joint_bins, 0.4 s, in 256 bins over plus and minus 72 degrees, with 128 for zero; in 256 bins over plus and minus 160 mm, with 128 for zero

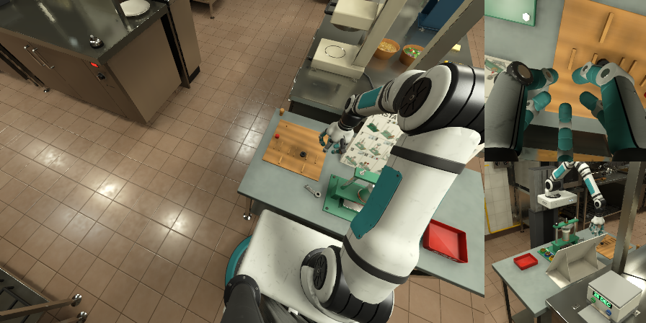R joints -5 38 102 0 41 -44, 600 43 150, 0 -1 -100, 66 75 0, 39, tips 0 -28 147, 26 -9 147, 16 23 146, -16 22 147, -26 -8 146. Torso joints 722. Base. Camera 2 214 890, 43 19 -88, 41 -91 0

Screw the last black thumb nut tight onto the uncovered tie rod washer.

122 135 125 129 124 105 64 128 128 128 128 128 128 128 128 128 128 128 128 128 128 128 128 128 128 128
